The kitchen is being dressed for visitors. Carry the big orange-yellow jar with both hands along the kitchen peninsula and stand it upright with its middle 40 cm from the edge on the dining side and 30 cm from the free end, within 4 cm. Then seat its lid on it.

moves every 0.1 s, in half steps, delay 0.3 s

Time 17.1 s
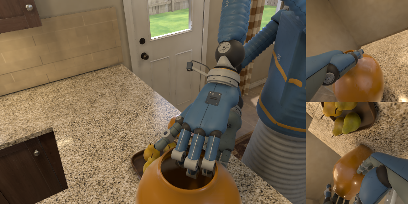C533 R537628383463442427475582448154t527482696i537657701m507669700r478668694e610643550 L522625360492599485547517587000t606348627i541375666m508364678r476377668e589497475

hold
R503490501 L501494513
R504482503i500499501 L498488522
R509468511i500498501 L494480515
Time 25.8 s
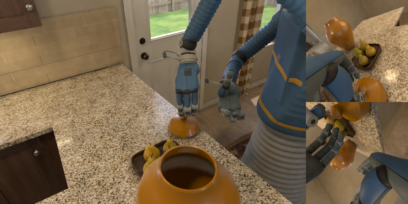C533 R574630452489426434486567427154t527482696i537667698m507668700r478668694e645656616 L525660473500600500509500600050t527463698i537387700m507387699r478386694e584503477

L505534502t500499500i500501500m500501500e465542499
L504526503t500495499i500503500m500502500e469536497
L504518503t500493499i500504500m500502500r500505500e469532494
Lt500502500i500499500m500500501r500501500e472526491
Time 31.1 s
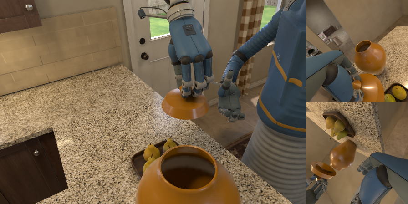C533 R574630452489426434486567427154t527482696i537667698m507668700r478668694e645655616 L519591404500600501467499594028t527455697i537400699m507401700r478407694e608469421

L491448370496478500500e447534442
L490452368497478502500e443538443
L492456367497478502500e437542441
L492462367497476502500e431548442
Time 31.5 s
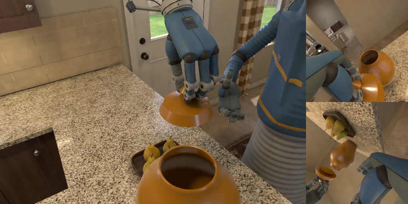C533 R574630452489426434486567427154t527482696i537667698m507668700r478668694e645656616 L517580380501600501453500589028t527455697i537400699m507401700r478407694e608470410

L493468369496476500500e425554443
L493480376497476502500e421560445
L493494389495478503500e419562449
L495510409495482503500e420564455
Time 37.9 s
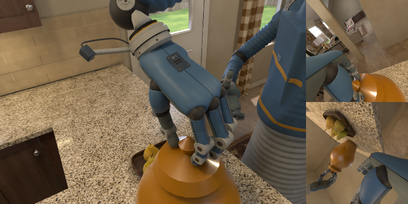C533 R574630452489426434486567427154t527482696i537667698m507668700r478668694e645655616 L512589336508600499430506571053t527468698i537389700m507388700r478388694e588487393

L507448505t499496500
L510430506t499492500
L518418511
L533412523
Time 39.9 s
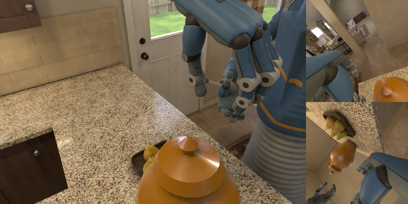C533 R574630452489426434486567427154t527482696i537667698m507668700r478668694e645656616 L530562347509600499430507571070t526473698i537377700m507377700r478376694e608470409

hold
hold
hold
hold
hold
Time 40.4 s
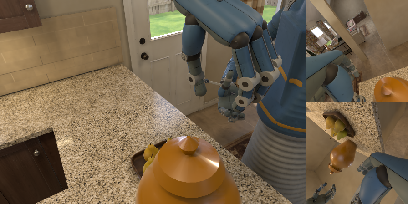C533 R574630452489426434486567427154t527482696i537667698m507668700r478668694e645656616 L530562347509600499430507571070t526473698i537377700m507377700r478376694e608470409

L505500504
hold
hold
hold
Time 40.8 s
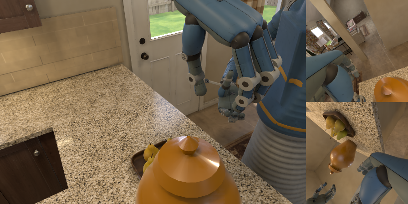C533 R574630452489426434486567427154t527482696i537667698m507668700r478668694e645656616 L530562347509600499430507571070t526473698i537377700m507377700r478376694e608470409

done
